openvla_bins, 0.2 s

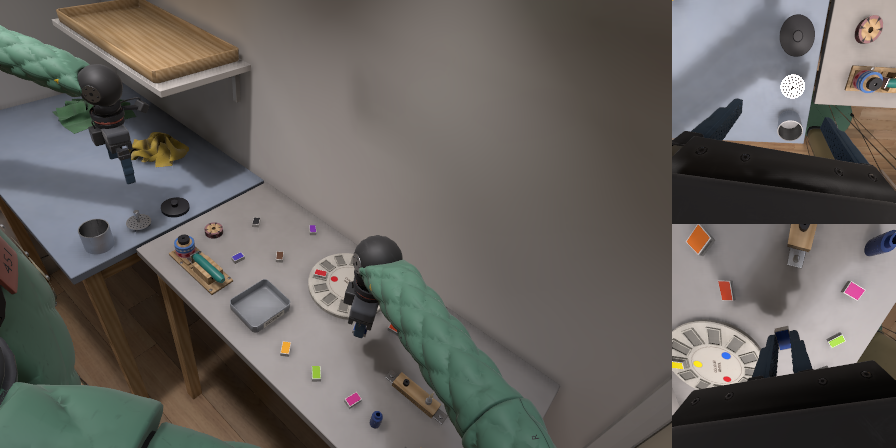R 53 218 925, -11 74 66, -30 61 -73, 18. L -530 -143 1077, -11 74 67, 61 58 -54, 110. Camera 853, 10 -74 -67

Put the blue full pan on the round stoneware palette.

129 118 136 127 150 147 0 128 128 128 128 128 128 255
